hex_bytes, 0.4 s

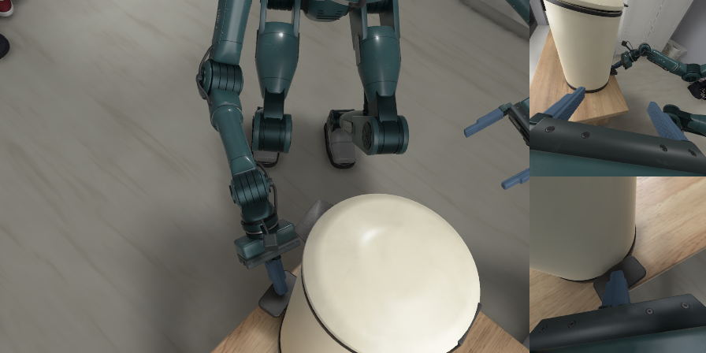R 107 1000 407, 33 73 -60, -88 0 -48, 0. L 466 779 578, -83 45 -34, -38 -2 92, 110. Camera 1059, 6 83 55, 100 -8 0

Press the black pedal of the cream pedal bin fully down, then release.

777803898800800800FF8800800800800800800000
